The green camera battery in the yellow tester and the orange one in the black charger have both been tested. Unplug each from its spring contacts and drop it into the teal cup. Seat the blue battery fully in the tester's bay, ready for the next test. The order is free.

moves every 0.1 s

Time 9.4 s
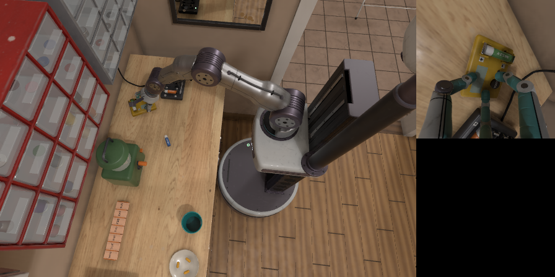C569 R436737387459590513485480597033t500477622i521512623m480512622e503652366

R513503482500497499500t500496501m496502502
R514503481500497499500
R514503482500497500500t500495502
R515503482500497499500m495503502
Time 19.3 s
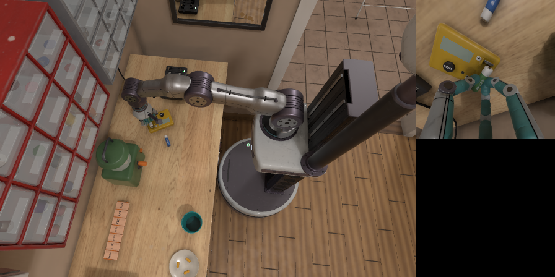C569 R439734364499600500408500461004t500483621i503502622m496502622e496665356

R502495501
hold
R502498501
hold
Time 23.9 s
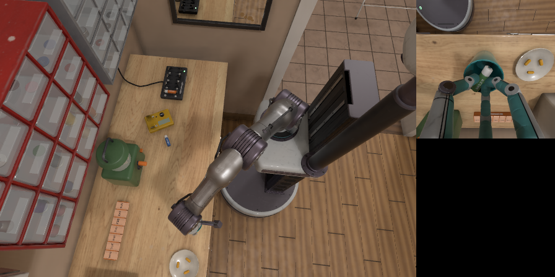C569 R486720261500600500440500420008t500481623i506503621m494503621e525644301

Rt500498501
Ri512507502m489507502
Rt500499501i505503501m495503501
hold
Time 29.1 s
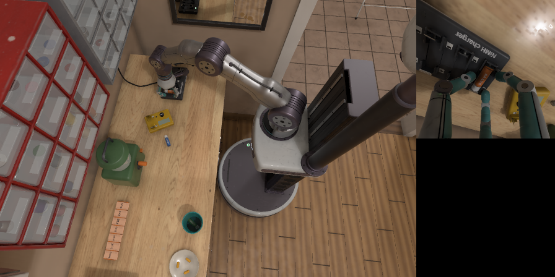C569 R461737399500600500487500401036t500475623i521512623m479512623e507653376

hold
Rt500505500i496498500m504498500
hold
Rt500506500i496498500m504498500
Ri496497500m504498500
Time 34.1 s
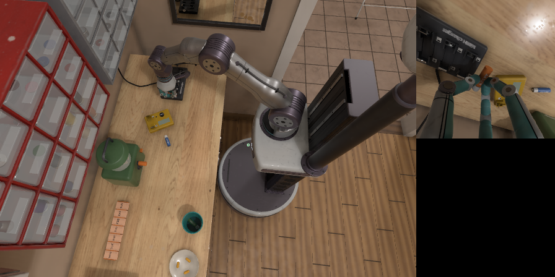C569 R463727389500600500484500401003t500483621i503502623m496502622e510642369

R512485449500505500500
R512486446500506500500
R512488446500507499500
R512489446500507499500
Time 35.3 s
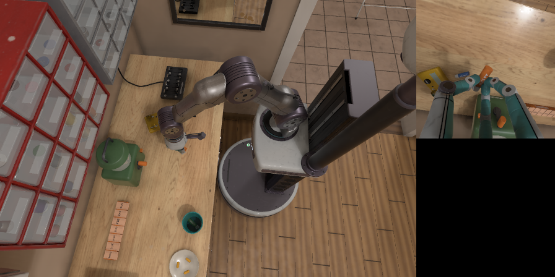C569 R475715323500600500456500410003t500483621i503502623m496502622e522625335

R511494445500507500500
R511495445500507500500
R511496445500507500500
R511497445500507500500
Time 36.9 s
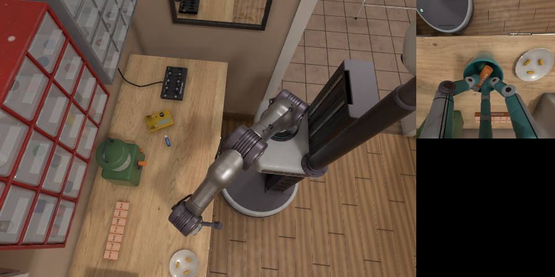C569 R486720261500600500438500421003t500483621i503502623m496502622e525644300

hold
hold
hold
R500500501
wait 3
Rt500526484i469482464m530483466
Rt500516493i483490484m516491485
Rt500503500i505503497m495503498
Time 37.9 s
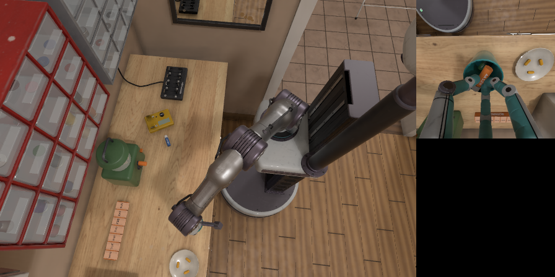C569 R486720261500600500438500421004t500483621i503502623m496502622e525644300

Rt500498502i514508500m487508501
Rt500498501
Ri512507502m489506502
Ri505503501m495503501
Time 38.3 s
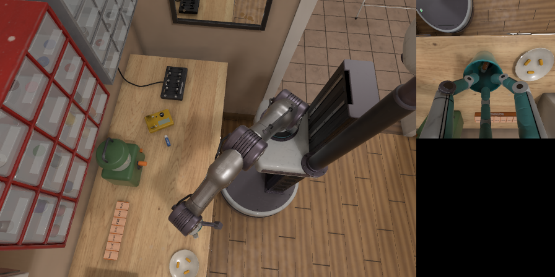C569 R486720261500600500438500421024t500480623i516509623m484509623e525644300

Rm499501500
Ri499500500
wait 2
R498493509500501500500
R495488517500503500500t500495500i504502500m496502500
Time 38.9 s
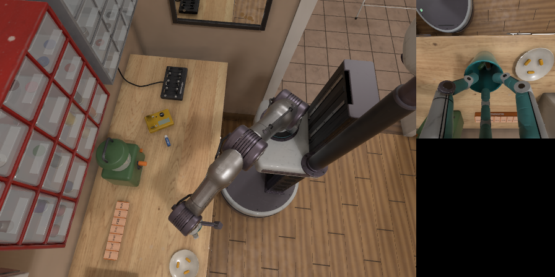C569 R486719261500600500438500422027t500480623i517510623m483510623e525644301

R490487528500505500500
R487492536500506500500
R484496543500507500500t500499500
R483499548500509500500
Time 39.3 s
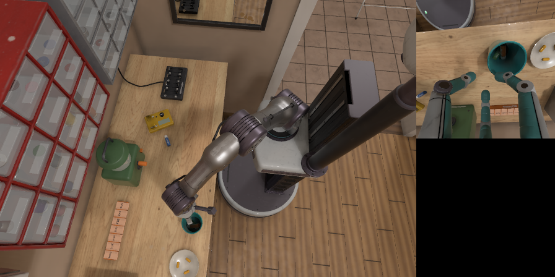C569 R481716275500600500432500427035t500475623i521512623m479512623e523637309

R482501550500510500500
R482503551500511500500
R482504550500511500500
R482506550500511500500
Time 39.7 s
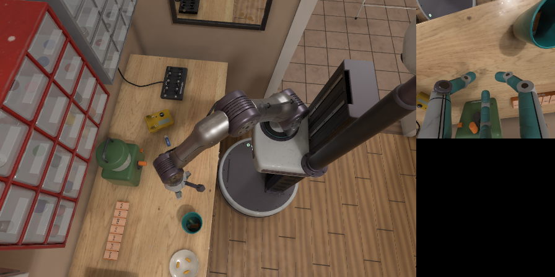C569 R474717295500600500422500438036t500475623i521512623m479512623e520633319

R482507549500511500500
R482508549500511500500
R482509549500511500500
R482511549500511500500
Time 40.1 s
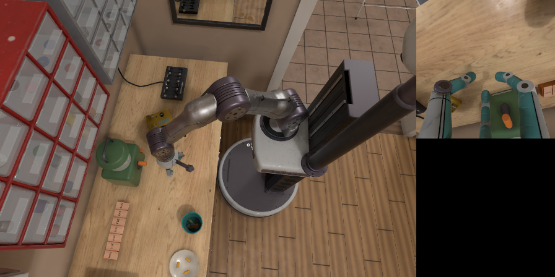C569 R467720314500600500413500450036t500475623i521512623m479512623e515634329

R482512548500510500500
R483513546500509500500
R485514542500507500500
R487514537500506500500
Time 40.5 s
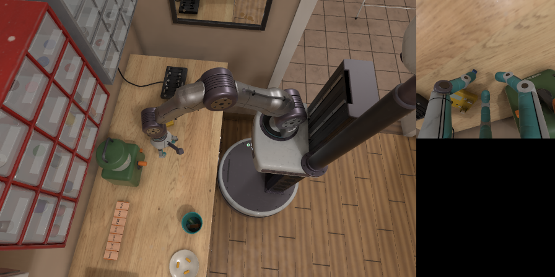C569 R460726333501600500408501461036t500475623i521512623m479512623e509638339

R489514530
R492514524
R495514516
R497512509500500501500
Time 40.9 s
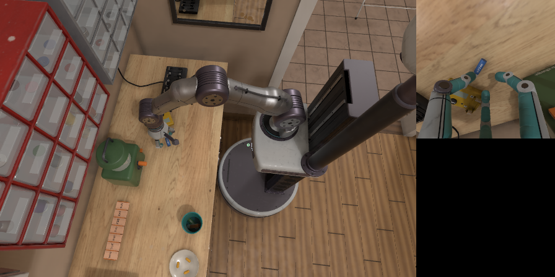C569 R456732343501600500407501464036t500475623i521512623m479512623e505643344

R499507504
hold
R501500501
hold
hold
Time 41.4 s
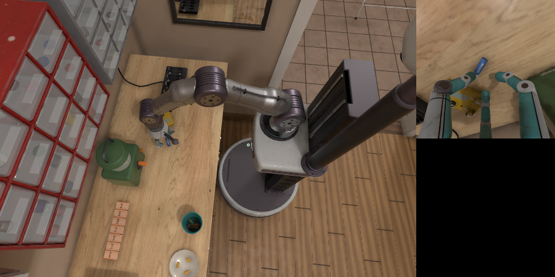C569 R456734344500600500407500464036t500475623i521512623m479512623e504645344

R503510502
R505519504
R505521504
R503515502
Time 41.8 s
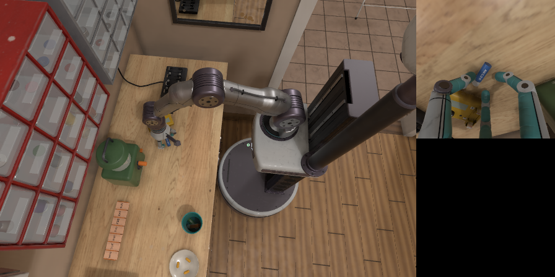C569 R457740345500600500407500464036t500475623i521512623m479512623e503647345

R501510501
R501507500
hold
R501501501
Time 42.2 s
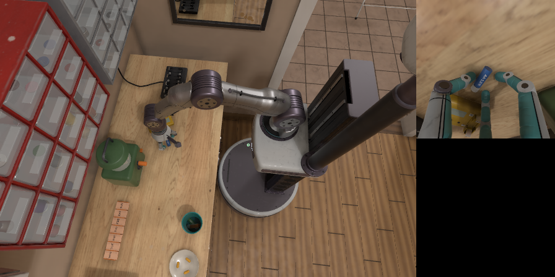C569 R457743345500600500407500464036t500475623i521512623m479512623e502649345

hold
Rt500505500i496498500m504498500
hold
Rt500505500i496498500m504498500
Rt500505500i496498500m504498500
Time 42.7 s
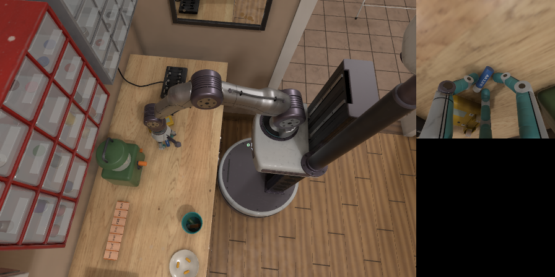C569 R457743345500600500407500464027t500480623i517510623m483510623e502649345

Rt500505500i496498500m504498500
Rt500505500i496498500m504498500
Rt500501500i496498500m504498500
Ri496497500m504497500
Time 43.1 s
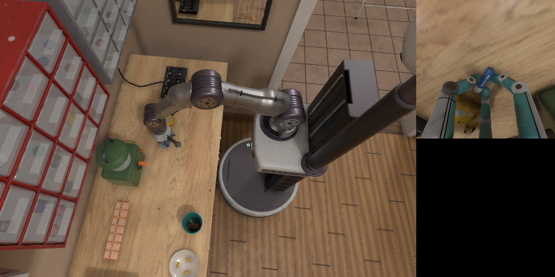C569 R457743345500600500407500464020t500483624i514508623m486508623e502649345

Rt500499500i495497500m505497500
Ri495497500m505497500
Ri495497499m506497499
Ri494497499m506497499
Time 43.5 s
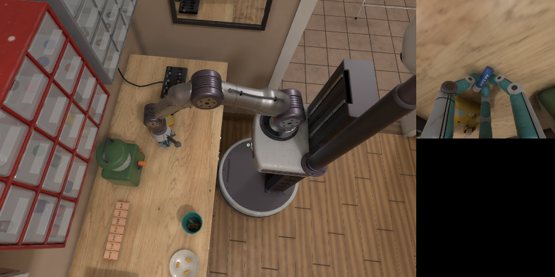C569 R457743345500600500407500464015t500481624i510506624m490506624e502649345

Rt500502499i494497499m506497499
Ri495497499m506497499
Ri494497499m506497499
Rt500510496i490494494m510494494
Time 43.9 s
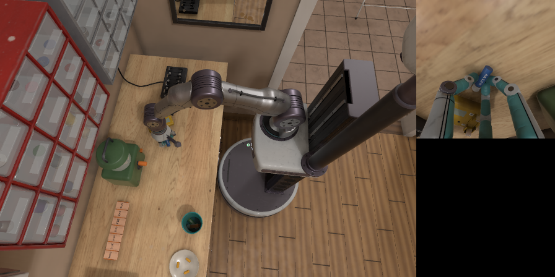C569 R457743345500600500407500464010t500480624i506504624m494504624e502649345

Rt500523488i477487480m523487480
Rt500533478i468482463m532481463
Rt500535476i468481461m532481460
Rt500534476m532482461
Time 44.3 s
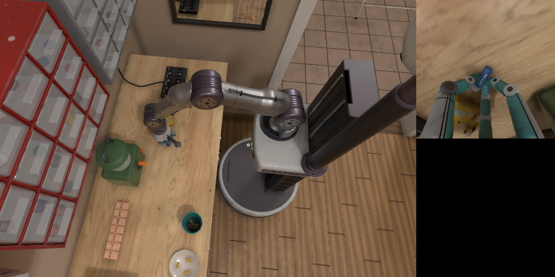C569 R457743345500600500407500464004t500482623i504502622m496502622e502649345

hold
hold
R501490501500504500500
R500481502500510500500t500533477
R499478503500521501500
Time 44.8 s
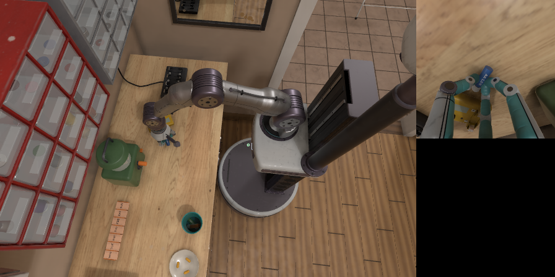C569 R457740345500600500405500470004t500482623i504502622m496502622e503647345

R499481504500530501500
R499485505500535500500
R498487506500536500500
R497488507500536500500
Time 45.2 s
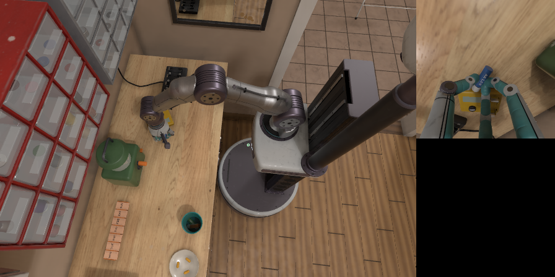C569 R456733346500600500401500514004t500482623i504502622m496502622e505644346

R497489507500536501500
R497490507500537501500
R497491507500537500500
R496492508500536500500
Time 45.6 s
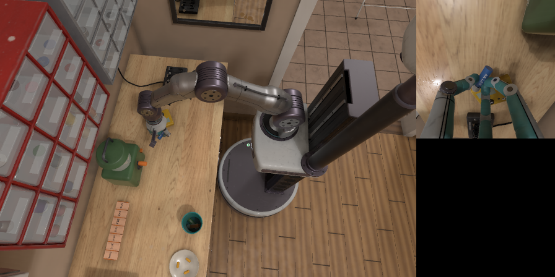C569 R454729349499600500420499561004t500482623i504502622m496502622e505643347

R496494508500536500500
R496494509500536501500
R497495509500537501500
R496495509500537501500
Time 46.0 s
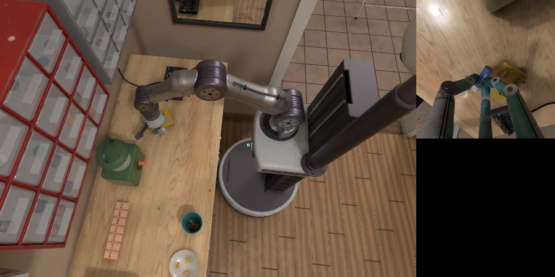C569 R452727352499600500460499591004t500482623i504502622m496502622e505644349

R496496509500536501500
R495497510500536501500
R495498510500536500500
R495498510499536500500
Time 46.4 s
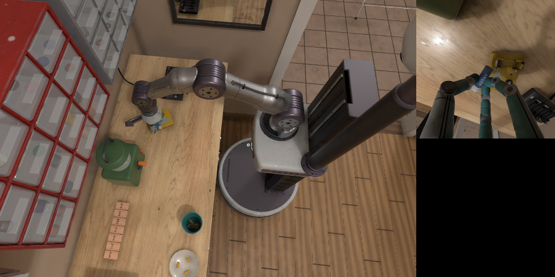C569 R450726356499600500509500600004t500482623i504502622m496502622e504646351

R495499510500536501500
R495500510500537501500
R495500511499537501500
R494501511499536501500
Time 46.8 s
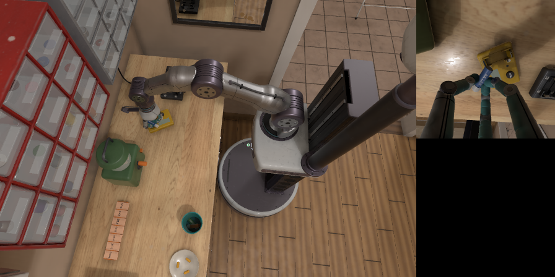C569 R448726360498600500556501583004t500482623i504502622m496502622e503648353

R494502512499536501500
R494504513499536500500
R493505513499534500500
R494509512500524501500
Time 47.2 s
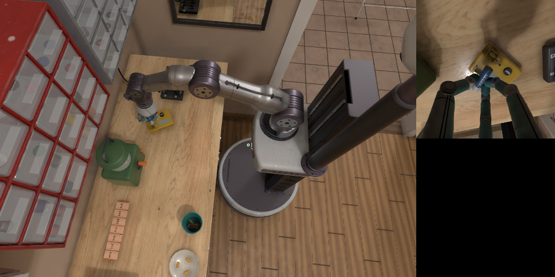C569 R445728364498600500589501546004t500482623i504502622m496502622e501653356

R495511510500512501500
R498507506
hold
hold
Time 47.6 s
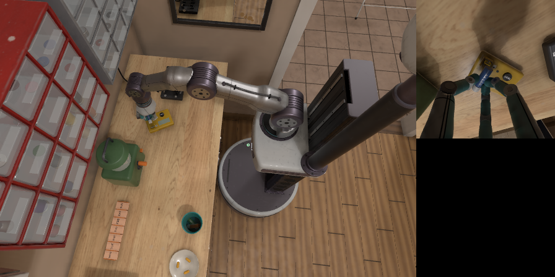C569 R443731367498600501593502536004t500482623i504502622m496502622e499657357

hold
hold
R502504501500498500500
R502508500500497500500
R502510500
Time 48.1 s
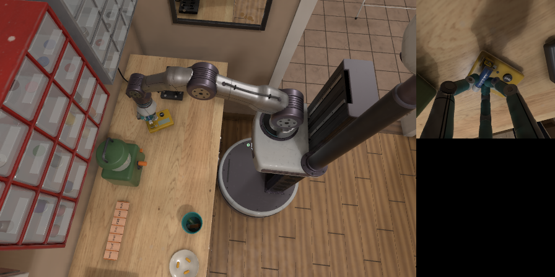C569 R444732367497600501592502539004t500482623i504502622m496502622e499657357

R502508500
R501507501
R501506501
R501507500
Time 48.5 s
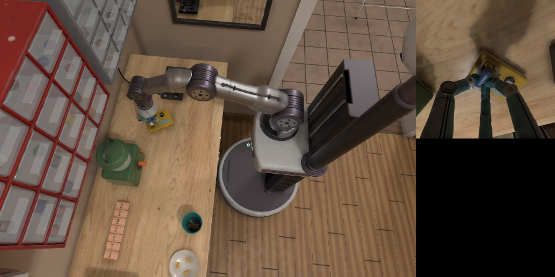C569 R444735366497600501592502539004t500482623i504502621m496502622e499658357

R502507500
R502507499
R502506499
R502506499
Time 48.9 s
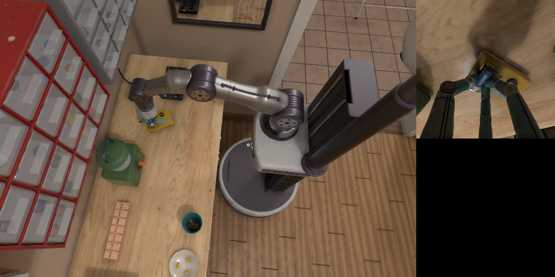C569 R444738366497600501592502539004t500482623i504502621m496502622e498659357

hold
R501501501m531482462
R501499501
hold
